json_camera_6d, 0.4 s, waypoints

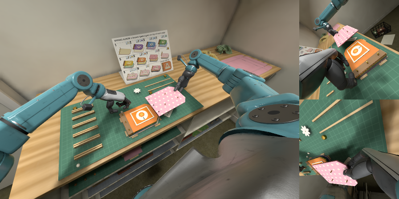R 143 -50 589, -61 63 -48, 7 65 76, 0, tips 16 39 124, 21 52 126, 4 53 124. L -144 55 532, 2 73 68, -88 34 -34, 13, tips 17 -27 107, 17 -67 108, 6 -44 74. Base. Head -37 47. Camera 494, 0 -68 -73
{"right": {"position": [0.143, -0.050, 0.589], "rotation": [-0.791, -0.426, 0.438, 0.072, 0.647, 0.759], "gripper": 0.000, "thumb": [0.016, 0.039, 0.124], "index": [0.021, 0.052, 0.126], "middle": [0.004, 0.053, 0.124]}, "left": {"position": [-0.144, 0.055, 0.532], "rotation": [0.476, 0.592, -0.651, -0.879, 0.338, -0.336], "gripper": 0.013, "thumb": [0.017, -0.027, 0.107], "index": [0.017, -0.067, 0.108], "middle": [0.006, -0.044, 0.074]}, "base": [0.000, 0.000, 0.000], "head": [-0.644, 0.821]}

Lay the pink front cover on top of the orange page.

{"right": {"position": [0.143, -0.050, 0.589], "rotation": [-0.791, -0.426, 0.438, 0.071, 0.648, 0.759], "gripper": 0.000, "thumb": [0.021, 0.074, 0.106], "index": [0.019, 0.027, 0.112], "middle": [0.005, 0.044, 0.119]}, "left": {"position": [-0.159, 0.044, 0.504], "rotation": [0.486, 0.587, -0.647, -0.874, 0.346, -0.343], "gripper": 0.013, "thumb": [0.017, -0.027, 0.107], "index": [0.018, -0.067, 0.108], "middle": [0.006, -0.044, 0.074]}, "base": [0.000, 0.000, 0.000], "head": [-0.644, 0.821]}
